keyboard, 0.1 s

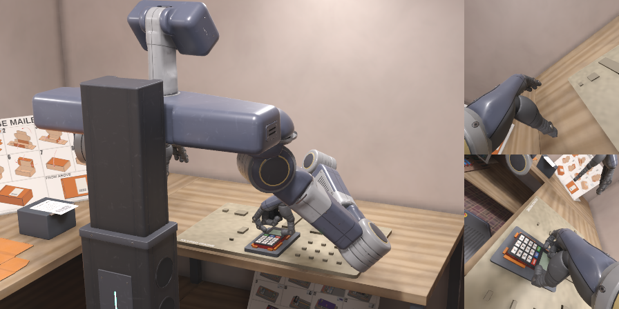R 101 727 1753, -2 100 1, -89 -2 46, 25, tips 17 19 107, 16 75 109, 6 44 75, -10 40 66, -22 39 59. L -175 598 1946, 11 97 23, -43 26 -86, 96, tips 15 12 123, 21 -106 124, 4 -106 125, -13 -107 122, -28 -104 102. Base. Camera 760, 0 28 96, 100 2 0

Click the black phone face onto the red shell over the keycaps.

R> r4
